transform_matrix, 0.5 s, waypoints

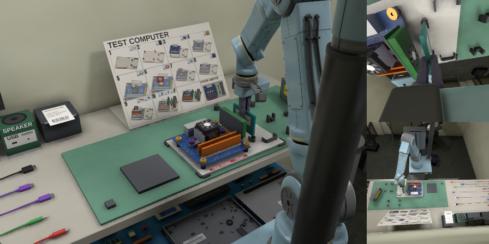R 451 -155 105, 0 -1 -100, -5 -100 1, 6. Base. Camera -258 515 625, 73 -47 -50, -55 -84 -2
matrix: 0.999 -0.046 0.004 0.451 -0.046 -0.999 -0.007 -0.155 0.004 0.007 -1.000 0.105; gripper: 0.006
base: 0.000 0.000 0.000

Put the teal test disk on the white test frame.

matrix: 0.999 -0.037 0.002 0.451 -0.037 -0.999 -0.003 -0.157 0.002 0.003 -1.000 0.103; gripper: 0.000
base: 0.000 0.001 0.000
